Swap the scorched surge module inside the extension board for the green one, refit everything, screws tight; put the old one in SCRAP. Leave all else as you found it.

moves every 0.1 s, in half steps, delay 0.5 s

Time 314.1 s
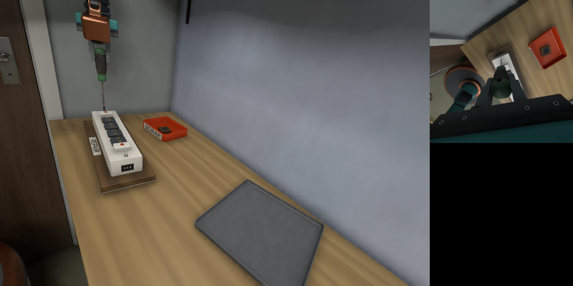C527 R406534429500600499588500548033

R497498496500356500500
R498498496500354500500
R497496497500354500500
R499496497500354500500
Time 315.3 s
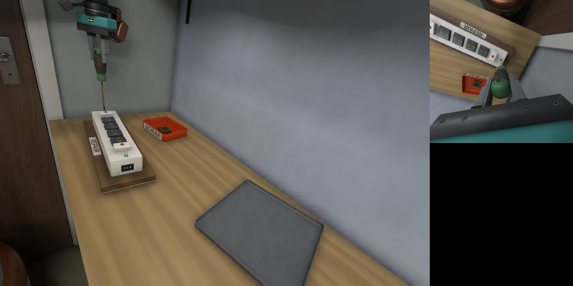C527 R406534429501600500402501519033

R500496497499354499500
R500496497499356498500
R501498497497356499500
R501498498498364500500
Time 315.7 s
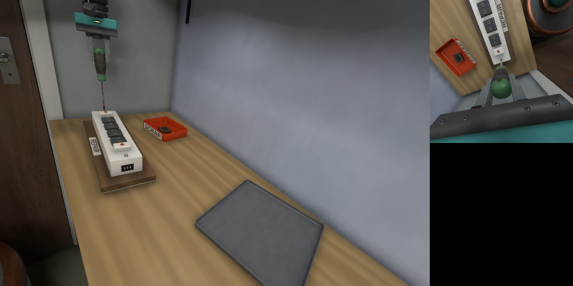C527 R406534429500600501419501442033

R500504498498400500500
R500510498500452500500
R499512497500526500500
R497508497500586500500
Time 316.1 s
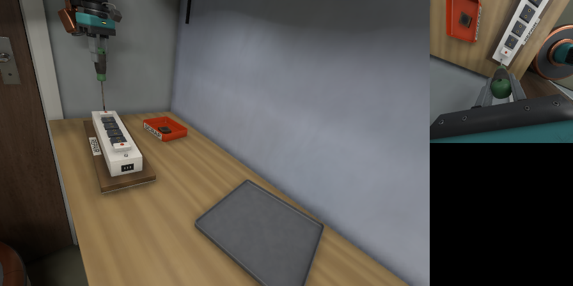C527 R406534429501600500487501401033

R497506497500628500500
R498506498500644500500
R498504498502648500500
R498504498502648500500
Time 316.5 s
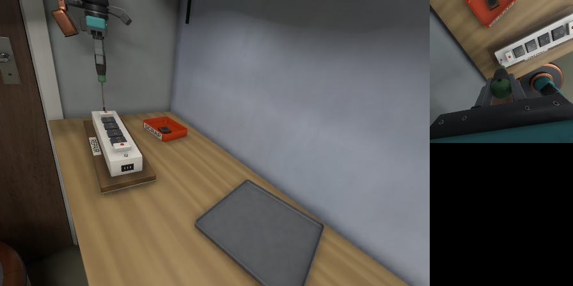C527 R406535429500600500538500407033

R497504499500648500500
R499504498501650502500
R499504499501650501500
R498504499502650501500
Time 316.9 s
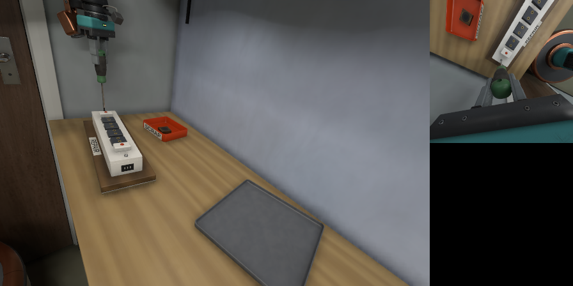C527 R406536429501600500473500404033

R498504499500650500500
R498504500500650500500
R498504498502648500500
R498504499502648499500
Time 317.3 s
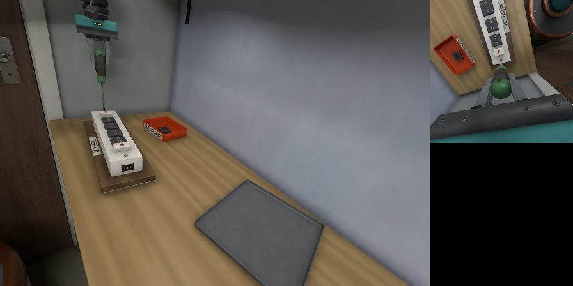C527 R406536429500600500411500455033

R499504498502648499500
R500504500500650500500
R500504500502650501500
R501504498502650501500
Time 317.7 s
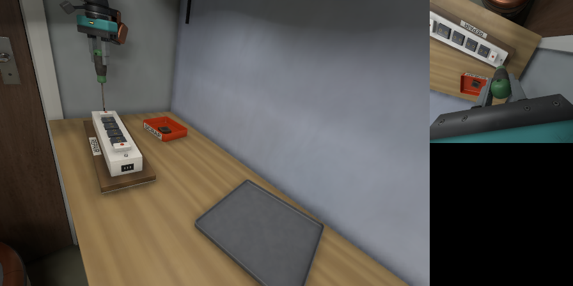C527 R406536429500600500407500536033

R501504498502650501500
R500504498502650500500
R500504498500650500500
R499504498500648500500
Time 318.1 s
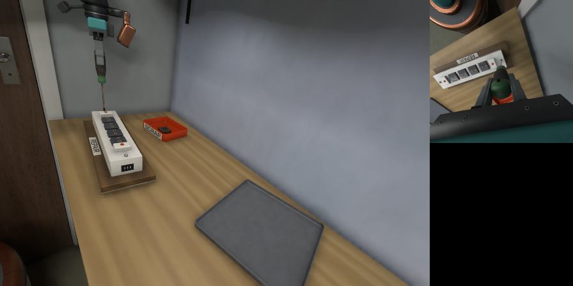C527 R406536429500600500463500593033

R501504497500648500500
R500504497500642500500
R499504497500604500500
R499504497500558500500
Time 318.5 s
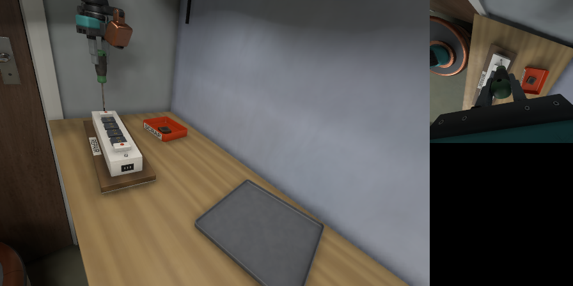C527 R406536429500600500544500590033

hold
R500504498
hold
hold
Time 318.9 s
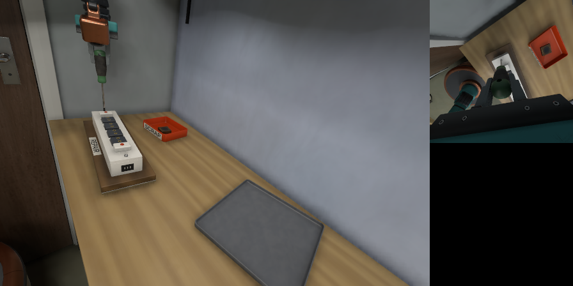C527 R406536429501600500596500529033

R498496498500492500500
R498488498500476500500
R498486498500438500500
R498486498500400500500
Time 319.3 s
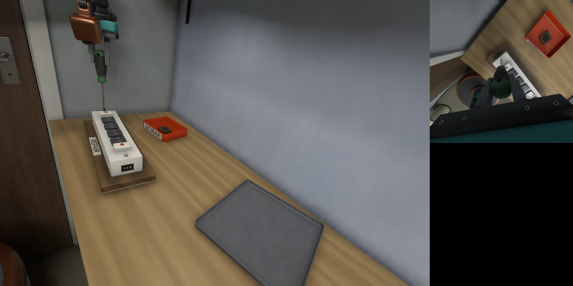C527 R406536429501600500599499514033

R499490498500372500500
R499494497500360500500
R497496498500356500500
R497496497501356499500
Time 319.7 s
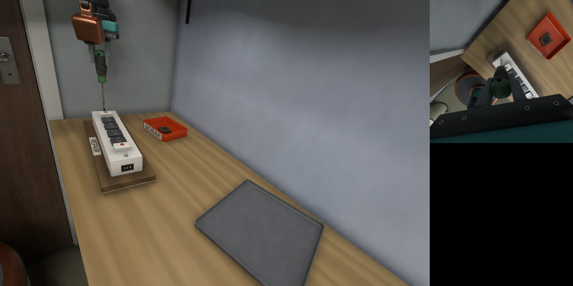C527 R406535429500600499598500521033

R496496498502356499500
R499496496502356499500
R497498496500354500500
R498498496500354500500
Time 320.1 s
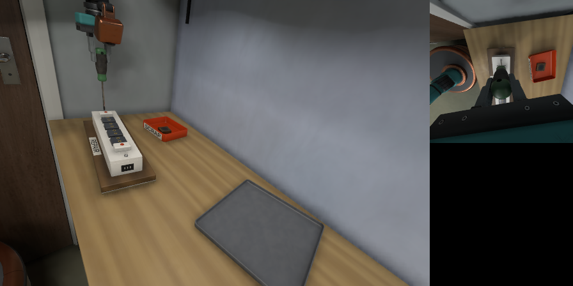C527 R406534429500600499569500572033

R497498495500354500500
R497496496500356500500
R498496496500356500500
R499496496500356500500
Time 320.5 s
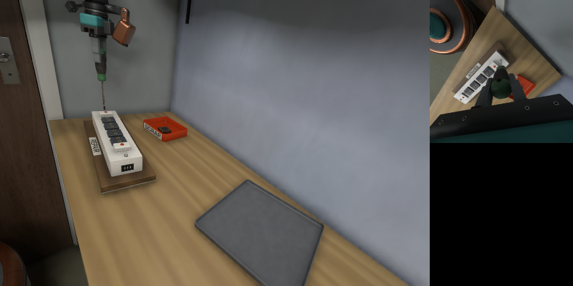C527 R406534429501600500485500599033

R500498496500356500500
R499496496500356500500
R500496496500356500500
R500496496500356500500
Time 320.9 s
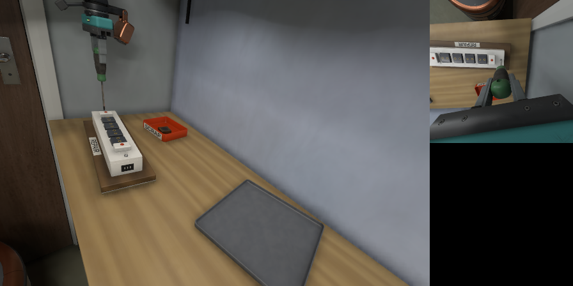C527 R406534429500600500417500556033

R501498496500354500500
R500498496500354500500
R500498497499354499500
R500496497499356498500
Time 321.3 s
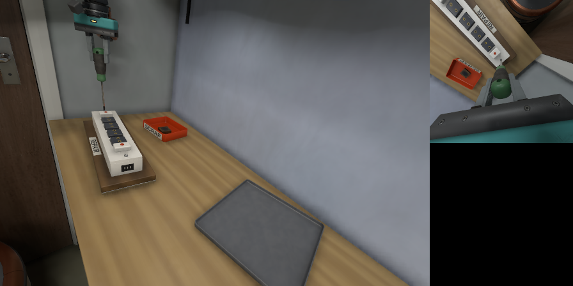C527 R406534429500600500402500479033

R499496498499356498500
R500498498498364500500
R500504498498400500500
R500512498500452500500
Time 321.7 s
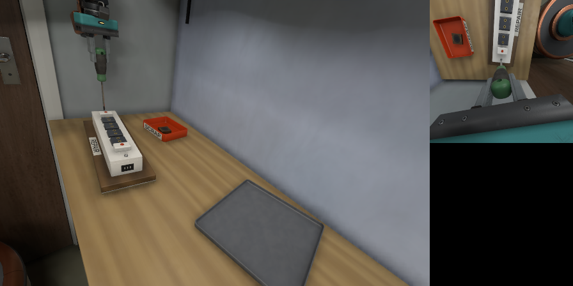C527 R406534429500600501440500420033

R499512497500526500500
R497508497500586500500
R497506497500626500500
R498506498500644500500
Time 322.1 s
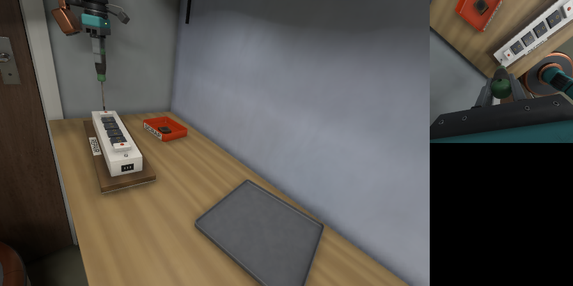C527 R406534429500600500526500403033

R498504498502648500500
R498504498502650500500
R497504499502650499500
R499504498501650502500
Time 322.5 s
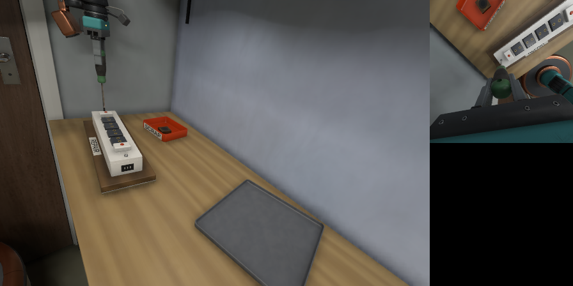C527 R406535429501600500522500402033

R499504499501650501500
R498504499502648501500
R498504499500648500500
R498504500500648500500
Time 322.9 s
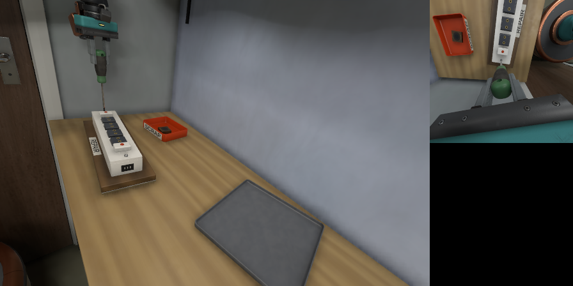C527 R406536429501600500437500423033

R498504498502650500500
R499504498502650499500
R499504498502650499500
R500504500500650500500
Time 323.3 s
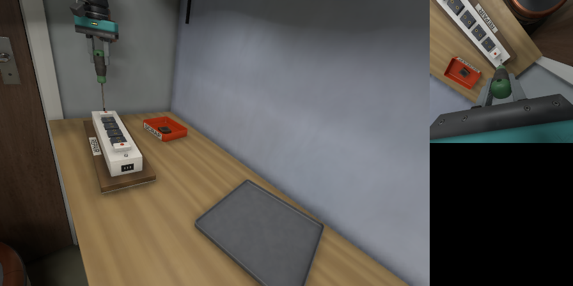C527 R406536429500600500400500495033

R500504500500650500500
R501504498500650500500
R501504498502648501500
R500504498502648500500
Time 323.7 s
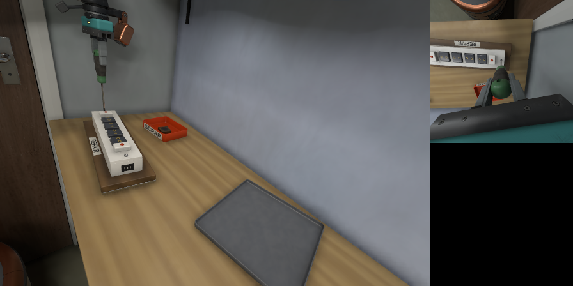C527 R406536429501600500429500570033

R500504498502648500500
R499504498500650500500
R501504497500650500500
R500504497501642501500
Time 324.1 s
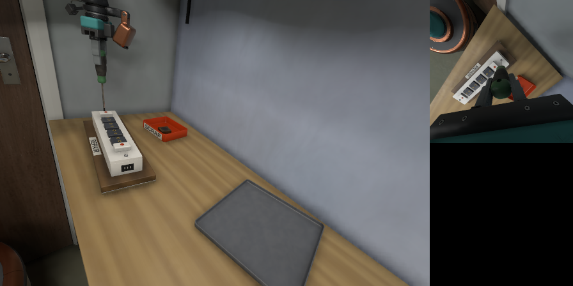C527 R406536429500600500504500600033

R499504497502604501500
hold
R500504498500522500500
hold
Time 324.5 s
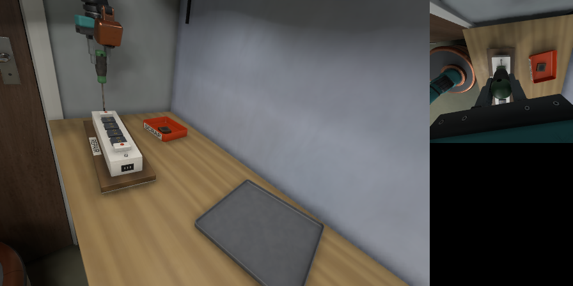C527 R406536429501600500577500564033

hold
hold
R498496498500492500500
R498488498500476500500
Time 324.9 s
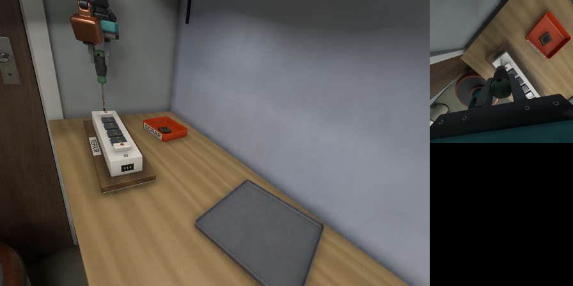C527 R406536429500600500599500515033

R498486498500438500500
R498486498500400500500
R497490497500370500500
R498494499501358498500
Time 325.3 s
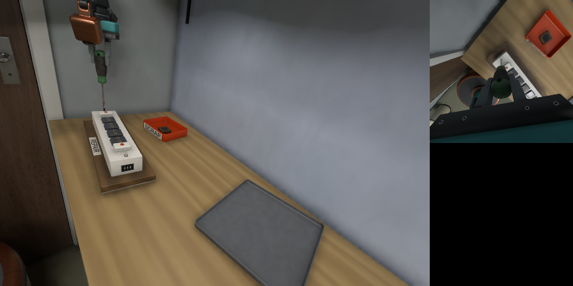C527 R406536429500600500599500514033

R497496498501356498500
R497496497501356499500
R498496497500356500500
R497498497500356500500
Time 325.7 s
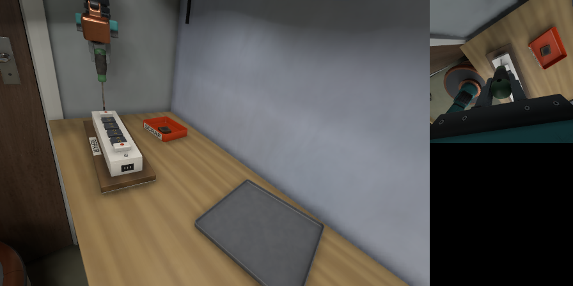C527 R406534429500600500588500548033

R497498496500356500500
R496498496500356500500
R497496495500356500500
R499496497500354500500
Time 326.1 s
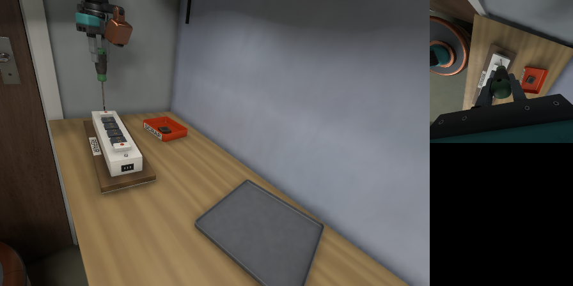C527 R406534429501600500525500597033

R500496497500354500500
R499496496500356500500
R498496496500356500500
R498496494500356500500
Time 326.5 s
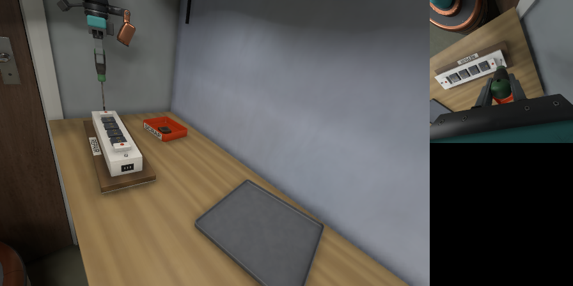C527 R406534429500600500447500585033

R500498496500356500500
R500498496500356500500
R501498496500356500500
R500496496500354500500
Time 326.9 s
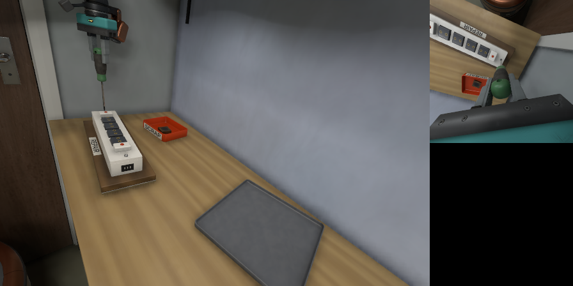C527 R406534429500600500402500519033

R500496497499354499500
R500496497499354498500
R499496498497356499500
R501498498498364500500
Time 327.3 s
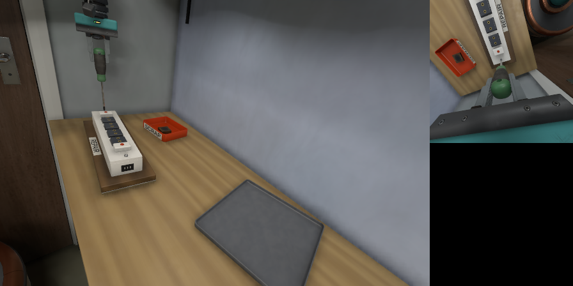C527 R406534429500600500419501442033

R500504498498400500500
R500512498500452500500
R499514497500522500500
R497512497500578500500
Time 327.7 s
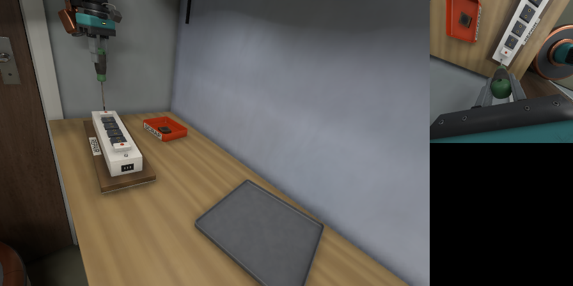C527 R406534429501600500487500401033

R497512497500616500500
R499510498500630500500
R498508498502634500500
R498508498500636502500
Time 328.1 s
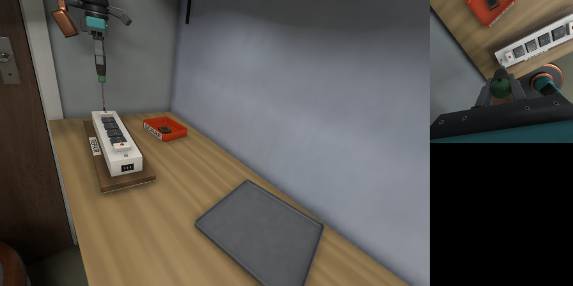C527 R406536429500600500538500407033

R497508499501636502500
R497508499501636502500
R497508500500636500500
R498508499500636500500
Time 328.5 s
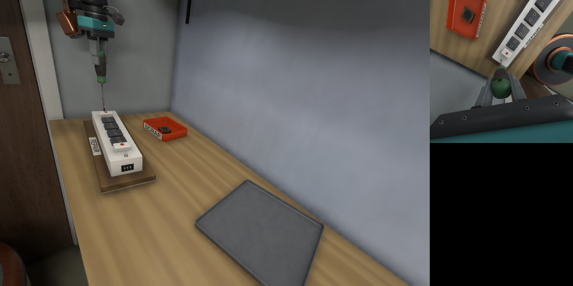C527 R406536429501600500479500402033

R498508499502636501500
R498508499502636501500
R498508500502636500500
R498508500500636500500
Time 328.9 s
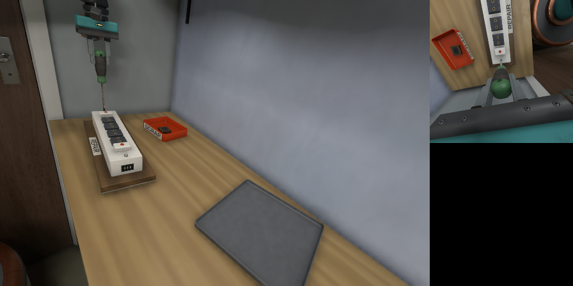C527 R406536429500600500423500436033

R500508500500636500500
R500508500500636500500
R500508500503636500500
R500508500503638500500
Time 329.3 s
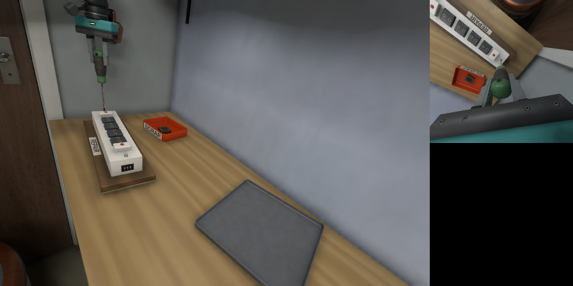C527 R406536429500600500401500515033

R501508498502638501500
R501508498502630501500
R500508498500596500500
hold
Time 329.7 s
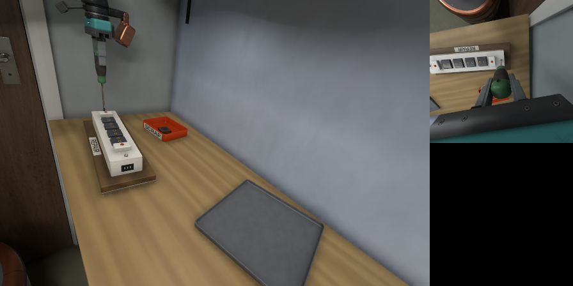C527 R406536429500600500438501579033

R498508500500524500500
hold
hold
R500508498
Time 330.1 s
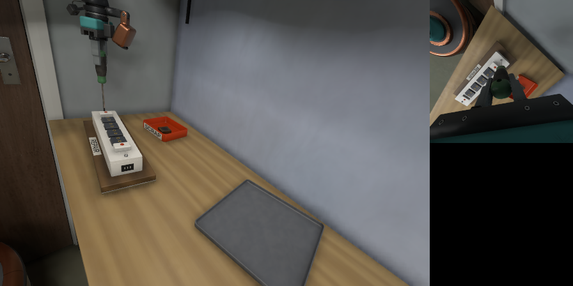C527 R406536429500600500507500600033

R500508498500498500500
R500506498500490500500
R500500498500486500500
R500494498
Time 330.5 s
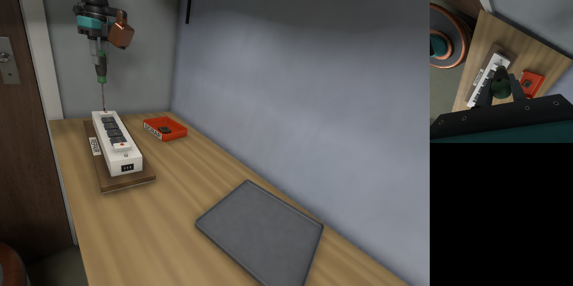C527 R406536429500600500521500598033

R500480498502492500500
R497462496
R507448491502490500500
R521444481500474498500
R550454467500456498500
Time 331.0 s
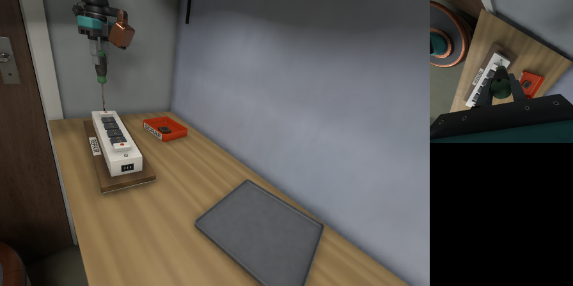C527 R406536429500600500517500598033

R581472448500440496500
R606488433502432496500
R618500425500428496500
R624506422501428494500
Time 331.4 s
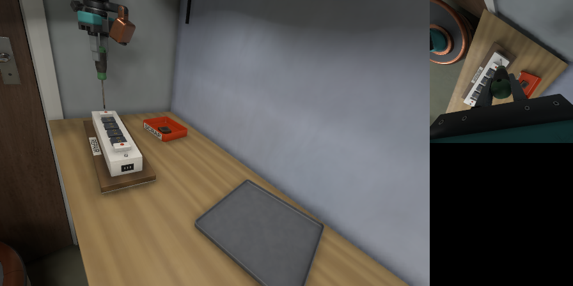C527 R406532429500600500513500599033

R624508421502428494500
R624508421502428494500
R624506421503428495500
R623506422503428495500
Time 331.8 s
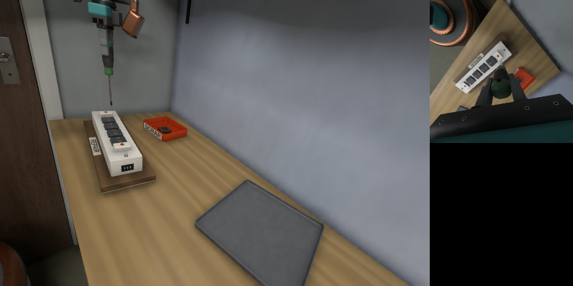C527 R417526423501600500484500599033

R623508424504428495500
R622508423504428496500
R623508423503428495500
R621506422504426495500
